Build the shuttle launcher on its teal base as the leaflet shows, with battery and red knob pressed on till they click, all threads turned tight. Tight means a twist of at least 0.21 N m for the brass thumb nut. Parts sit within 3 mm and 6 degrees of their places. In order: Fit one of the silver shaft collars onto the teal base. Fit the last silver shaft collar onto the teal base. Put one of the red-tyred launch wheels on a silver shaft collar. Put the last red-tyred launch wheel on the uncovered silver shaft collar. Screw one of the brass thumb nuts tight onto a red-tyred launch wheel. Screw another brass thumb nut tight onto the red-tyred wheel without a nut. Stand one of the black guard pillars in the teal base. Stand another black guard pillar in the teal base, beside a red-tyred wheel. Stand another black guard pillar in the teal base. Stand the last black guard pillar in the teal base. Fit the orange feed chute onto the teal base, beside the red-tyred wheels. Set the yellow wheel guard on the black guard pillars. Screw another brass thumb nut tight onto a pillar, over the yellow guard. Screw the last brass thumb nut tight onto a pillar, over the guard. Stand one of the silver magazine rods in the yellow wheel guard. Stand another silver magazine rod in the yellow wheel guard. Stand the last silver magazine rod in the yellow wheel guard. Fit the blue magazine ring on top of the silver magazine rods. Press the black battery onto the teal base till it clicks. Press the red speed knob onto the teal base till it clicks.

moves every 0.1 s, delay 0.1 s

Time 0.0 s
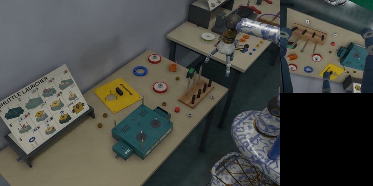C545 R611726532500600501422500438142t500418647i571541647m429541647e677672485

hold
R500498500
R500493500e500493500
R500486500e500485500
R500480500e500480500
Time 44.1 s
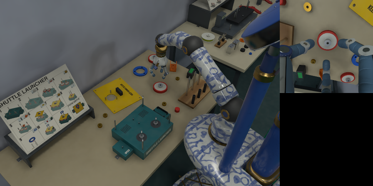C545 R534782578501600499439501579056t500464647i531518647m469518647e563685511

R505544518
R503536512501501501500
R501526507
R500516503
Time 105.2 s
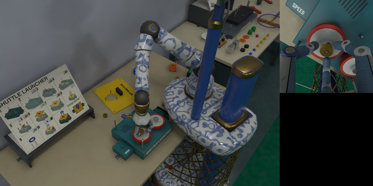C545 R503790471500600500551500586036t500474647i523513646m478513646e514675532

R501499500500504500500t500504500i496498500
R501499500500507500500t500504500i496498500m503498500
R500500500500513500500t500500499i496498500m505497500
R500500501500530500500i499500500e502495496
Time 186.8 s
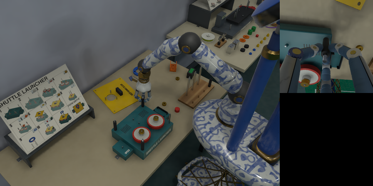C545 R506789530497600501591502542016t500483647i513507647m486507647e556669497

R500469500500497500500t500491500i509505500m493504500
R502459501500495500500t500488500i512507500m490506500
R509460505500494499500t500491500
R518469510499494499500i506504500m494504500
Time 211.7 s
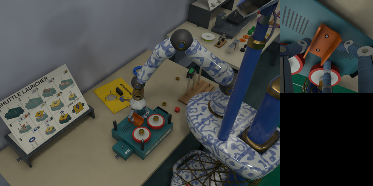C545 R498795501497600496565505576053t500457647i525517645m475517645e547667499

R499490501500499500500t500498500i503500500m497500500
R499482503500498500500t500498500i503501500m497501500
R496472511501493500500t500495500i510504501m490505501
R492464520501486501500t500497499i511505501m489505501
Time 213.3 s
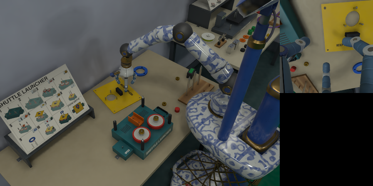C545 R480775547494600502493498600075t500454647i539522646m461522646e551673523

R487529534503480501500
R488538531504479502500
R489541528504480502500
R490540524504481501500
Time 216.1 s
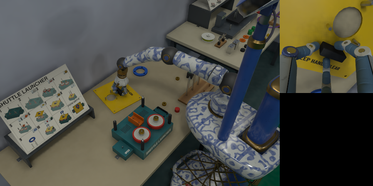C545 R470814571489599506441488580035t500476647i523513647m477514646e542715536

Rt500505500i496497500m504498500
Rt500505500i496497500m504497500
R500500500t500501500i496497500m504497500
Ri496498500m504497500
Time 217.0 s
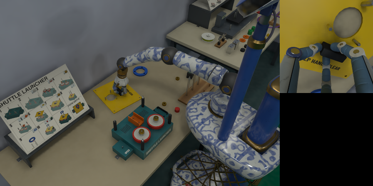C545 R470815571489599506441488580019t500483646i516509647m485508646e542715536

Rt500519490i474487483m524487484
Rm524488485
Rt500517491
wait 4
R501498500i474489483m524489484
hold
R500498500
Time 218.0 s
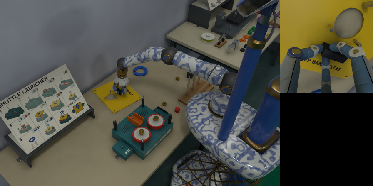C545 R470815571489599506441489580016t500485645i515507646m485507645e542715536

hold
hold
R501489500
R501478500500502500500i474489483m525490484
R500465501500506500500t500518490i472488482m527489483e504477502
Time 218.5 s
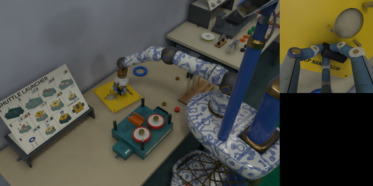C545 R470812571489599507441488580016t500485645i515508646m485507645e542712536

R500454500499510499500t500521488i469487478m530487479
R500446500499514499500t500523486i466485474m532485476
R500443498499516500500t500523485i464484472m533484474
R502445493499517500500
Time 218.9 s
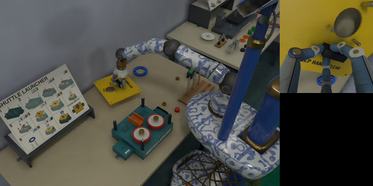C545 R470795572491599507453490588016t500487645i515508646m486508645e544702535

R506448487499519499500
R510456475500520499500
R514467463500520499500
R518480454499520499500t500521487m534484473
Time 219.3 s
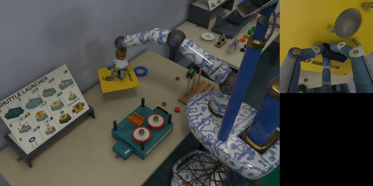C545 R473771563494599509483490598015t500487644i515509646m486508645e549679526

R521490450499518499500
R521496448500517499500
R521498448500517499500
R522498447500516499500
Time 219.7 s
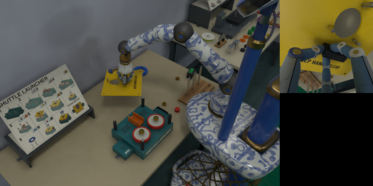C545 R482768541497599509511491599015t500487644i515509646m486508645e553665513

R522498448500516499500e510480473
R522498447500517499500i464484471m535485473e510483473
R521498448501516499500e509485471
R521498448501516499500
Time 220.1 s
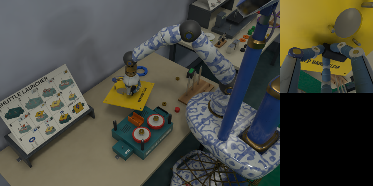C545 R491768521499600510533491594015t500487644i515509646m486508645e557659503

R522499448501516499500
R520499452501515499500t500520488i463483470m535485472
R518499456501514500500
R515499463500512500500
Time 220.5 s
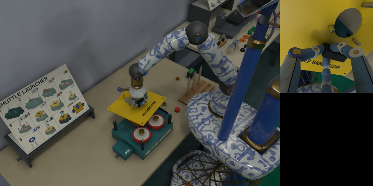C545 R500768498502599511554490583015t500488644i515509646m486508645e561653491

R512501472500509499500
R507505484500505499500
R503507492500502500500
R501504497
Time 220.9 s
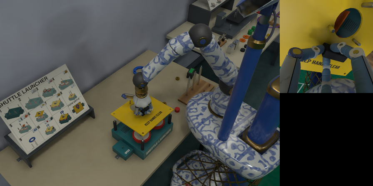C545 R505770485504599511566489575015t500487644i515509646m486508645e562653484

Rt500519489i463484469m536485471
R500499501
hold
hold
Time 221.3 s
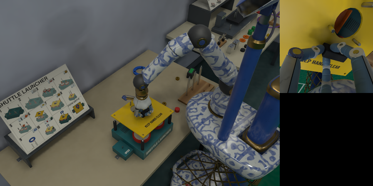C545 R505771484503599511566490575015t500487644i515509646m486508645e562653484

hold
R501499500501500500500
hold
R500499500
Rt500518490i462484469m536486471
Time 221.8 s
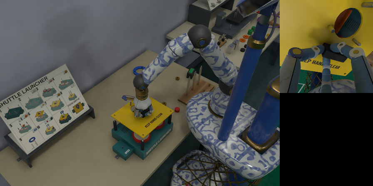C545 R505771484503599511566489575015t500487644i515509646m486508645e562653484

R500499500
hold
R500499500501500499500
R500500500502500499500
R500502499502500499500
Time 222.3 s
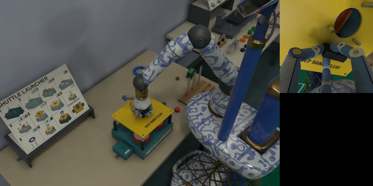C545 R505771485504599512566488574015t500487644i515509646m486508645e561653483

R500502498503500498500
R499501498503500498500
R499501498503500498500
R500502499
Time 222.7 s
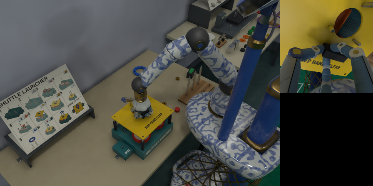C545 R505772484506599515565484574015t500487644i515509646m486508645e559655482

R500503499502500499500t500517490i462485469m537487471
R500503499502500499500
R500503499
R500504500
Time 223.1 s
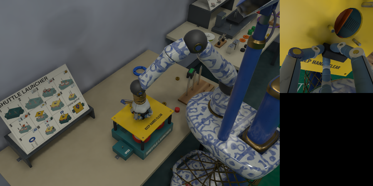C545 R505774483508598518565481573015t500487644i515509646m486508645e558656480

R500504501
R500504500t500516491m536487472
R500504500
R500504500
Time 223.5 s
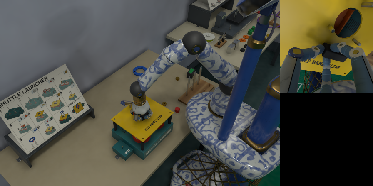C545 R505776484509598518565481573015t500487644i515509646m486508645e556657480

R500504500m537487471
R501504500
R501503500m537488472
R500503500
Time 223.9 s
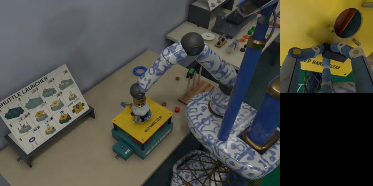C545 R505779484509598518565481573015t500487644i515509646m486508645e555659479

R500503500
R500502500
Rt500515492i462486469
hold
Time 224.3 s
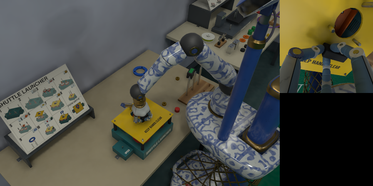C545 R504780484508598518565481573015t500487644i515509646m486509645e554659479

hold
R501501501t500508497i479491488m520492489
R501499501t500500499i499500500m501500500
R501498501t500499500i501500500m499501500
Rt500499500i501501500m499501500
R500498500t500499499i501501499m499501499
R500497500t500498499i501502499m499502499
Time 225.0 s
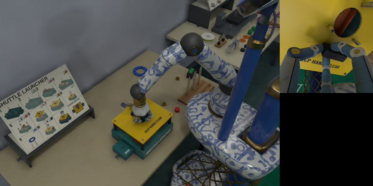C545 R505780484508598518565481573020t500484645i517509647m483509646e555659479

R500491500500499500500t500490500i507505500m493505500
R501484501499497499500t500483501i512507500m486509500
R502476503498492499500t500485502i510506501m489506501
R504473507497488499500
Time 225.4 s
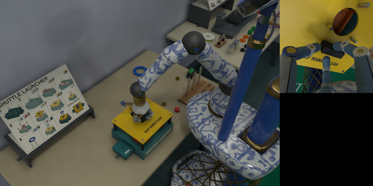C545 R505776484509598518563481575036t500475645i523513646m477513646e557657480

R510479517497486498500
R516490529497485498500
R521497540496483498500
R525499546496482498500
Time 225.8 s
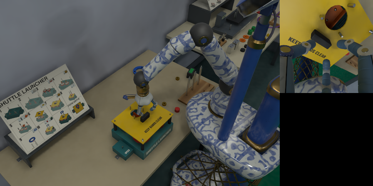C545 R509767491507599515546483587051t500467646i529517647m471517646e565651486

R526500547496482498500
R524500544497482499500
R520499538498484499500
R517499531498487499500
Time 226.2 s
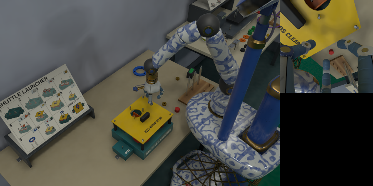C545 R521767514505599511517488598051t500466647i529517647m471517646e574646498

R514500525498490499500
R512502522498491499500
R514506526498488500500
R518513533498484500500
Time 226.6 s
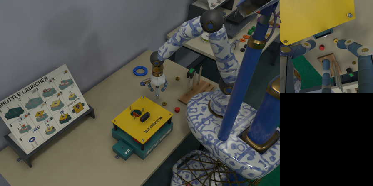C545 R527767523504600509502491600051t500466647i529517647m471517646e577645502

R519525534497481500500
R516536531497479500500e491516536
R514543526497479500500
R512546521497480501500
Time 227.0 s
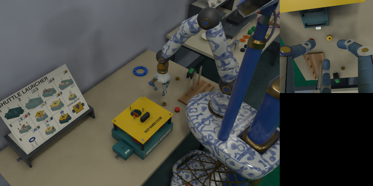C545 R534779538503600505474496596051t500466647i529517647m471517646e575650514

R511546519498481501500
R510543518498482501500
R508536515498486501500
R507530511499490501500
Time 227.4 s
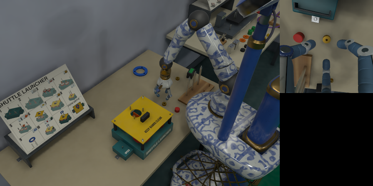C545 R540801547501600501444500583051t500466647i529517647m471517646e568665534

R504521506500494501500
R501514503
R500507501
hold
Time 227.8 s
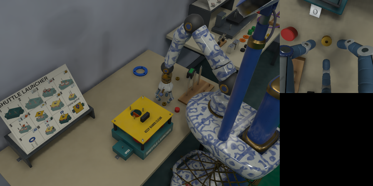C545 R541809550500600500438500579051t500466647i529517647m471517646e566670538

R501499500500499500500
hold
hold
R500506499t500503500i497498500m502499500
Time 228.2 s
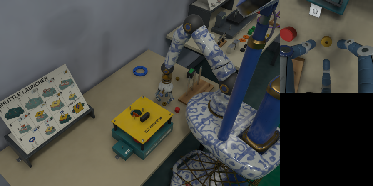C545 R541810550500600500437500578051t500466647i529517647m471517646e566671538

R500512499500501500500t500505500i495497500m504498500
R499516499
R499517499t500505500i495497500m504498500
R500513499t500505500i495497500m504498500
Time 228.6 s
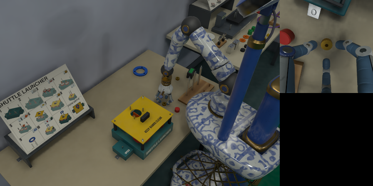C545 R541815550500600500438501578042t500471646i525515647m474515646e562676539

R500508500t500505500i495497500m504498500
R500504500t500505500i495497500m504498500
Rt500505500i495497500m504498500
Rt500505500i495497500m504498500
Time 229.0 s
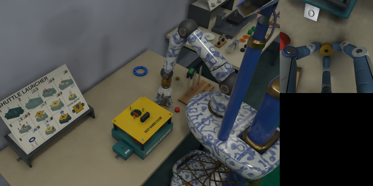C545 R541819550500600500438500578032t500476646i520512647m478513646e561678540

Rt500505500i499499499m504497500
Rt500499500m504497500
Rm504497500
Rt500504498i494496498m504498498
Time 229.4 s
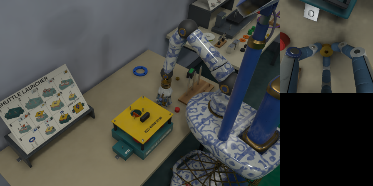C545 R541819550500600500438500578025t500480647i518511647m482511647e561678540

Rt500509497i489494496m507496496
Ri490495496
Ri490494496m508496496
hold
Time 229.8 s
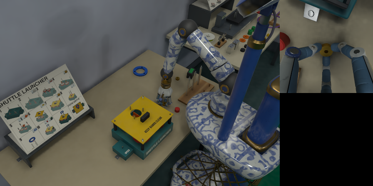C545 R541819550500600500438500578023t500481646i516510646m483510646e561678540

Rt500507497m509495496
R500499500t500508497i490493495
R500492500500497500500
R500485500500492500500i489493495
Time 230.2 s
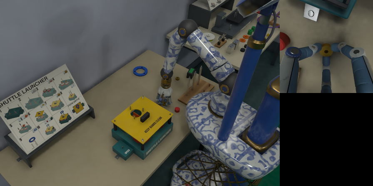C545 R541818550500600500437500578022t500481646i516510647m483510646e561678540

R501479500500482501500i489493494m510495495
R500476501500473501500
R500475500500467500500t500510496i488492494m511494495
R500473500500464500500i487492493
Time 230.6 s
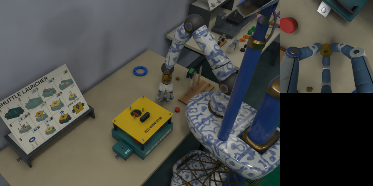C545 R541809550499600500416499554022t500481647i516510646m483510646e567671539

R500472500500463500500
R500472500500463500500
R500473500499463500500m512494494
R500473500499463500500
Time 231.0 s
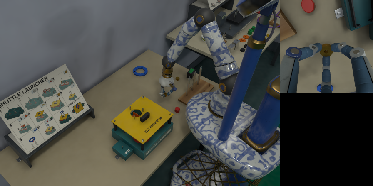C545 R541796550499600501400499500022t500481647i516510646m483510646e579663540

R500473500500463500500e528491504
R500473500500463500500
R500473501500463500500
R499473500499463500500
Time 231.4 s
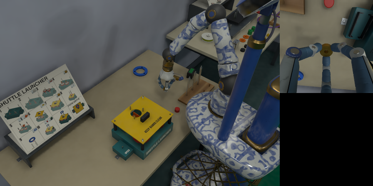C545 R541782550499600501421500439022t500481647i516510646m483510646e594658541

R497476498499462500500
R494480496500462500500
R488485493500461500500m511495495
R484490490500461500500
